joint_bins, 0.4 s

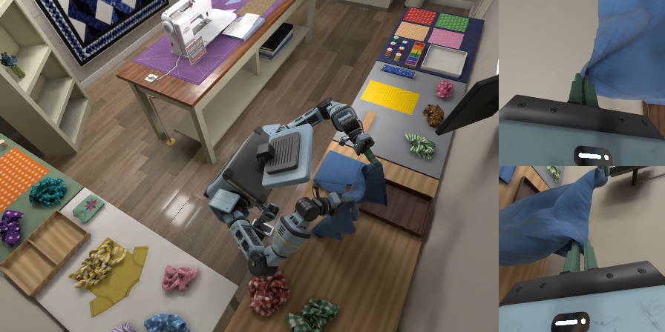R joints 133 35 -54 98 -95 65 -65, 556 -63 530, 62 71 -33, 25 22 94, 9. L joints 152 50 -82 100 90 -38 -70, 587 139 561, 75 -65 -13, -3 16 -99, 3. Torso joints 374. Base. Camera 531 -683 1576, -34 46 -82, 87 49 -8

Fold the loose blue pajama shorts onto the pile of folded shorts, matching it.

125 133 124 140 117 128 143 14 125 122 144 117 130 112 90 0 127 128 128 128
